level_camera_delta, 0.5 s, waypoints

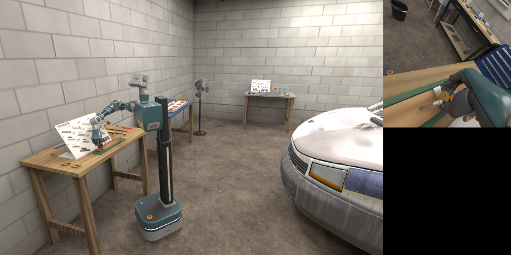R -768 720 1584, 1 100 1, 35 0 -94, 17, tips 13 30 124, 25 63 126, 6 62 125, -10 41 58, -21 40 53. Base. Camera 768, 0 33 94, 100 0 0

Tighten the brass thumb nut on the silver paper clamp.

R502499500499516500485t505522493i497486495m500491496r499503498l500502498
